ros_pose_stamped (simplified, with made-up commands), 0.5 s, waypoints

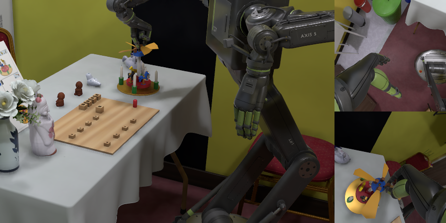R 256 -488 939, -9 -3 -100, -96 -26 9, 0, tips 17 36 124, 17 57 125, 7 45 63, -10 43 56, -22 42 50. L 141 430 1030, -47 -32 -83, -68 -47 56, 96, tips 15 12 123, 21 -106 124, 4 -106 125, -13 -107 122, -28 -104 102. Base. Camera 721 1685 1635, -24 -88 -41, -97 24 6
right_pose: {position: {x: 0.2557, y: -0.4882, z: 0.9388}, orientation: {x: 0.793, y: -0.607, z: -0.027, w: 0.038}}
right_gripper: {position: 0.0000}
right_thumb: {thumb_x: 0.0167, thumb_y: 0.0359, thumb_z: 0.1238}
right_index: {index_x: 0.0166, index_y: 0.0570, index_z: 0.1252}
right_middle: {middle_x: 0.0069, middle_y: 0.0446, middle_z: 0.0630}
right_ring: {ring_x: -0.0105, ring_y: 0.0430, ring_z: 0.0560}
right_little: {little_x: -0.0220, little_y: 0.0421, little_z: 0.0505}
left_pose: {position: {x: 0.1405, y: 0.4295, z: 1.0296}, orientation: {x: 0.846, y: -0.443, z: -0.138, w: 0.261}}
left_gripper: {position: 0.0960}
left_thumb: {thumb_x: 0.0151, thumb_y: 0.0120, thumb_z: 0.1231}
left_index: {index_x: 0.0211, index_y: -0.1057, index_z: 0.1242}
left_middle: {middle_x: 0.0040, middle_y: -0.1062, middle_z: 0.1253}
left_ring: {ring_x: -0.0125, ring_y: -0.1069, ring_z: 0.1215}
left_little: {little_x: -0.0281, little_y: -0.1044, little_z: 0.1022}
base: {forward: 0.0000, left: 0.0000, turn_left: 0.000}

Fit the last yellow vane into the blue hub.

right_pose: {position: {x: 0.2550, y: -0.4887, z: 0.9284}, orientation: {x: 0.796, y: -0.604, z: -0.027, w: 0.038}}
right_thumb: {thumb_x: 0.0184, thumb_y: 0.0468, thumb_z: 0.1201}
right_index: {index_x: 0.0180, index_y: 0.0468, index_z: 0.1217}
right_ring: {ring_x: -0.0107, ring_y: 0.0433, ring_z: 0.0560}
right_little: {little_x: -0.0213, little_y: 0.0412, little_z: 0.0510}
left_pose: {position: {x: 0.1405, y: 0.4295, z: 1.0296}, orientation: {x: 0.847, y: -0.443, z: -0.138, w: 0.261}}
base: {forward: 0.0000, left: 0.0001, turn_left: 0.000}
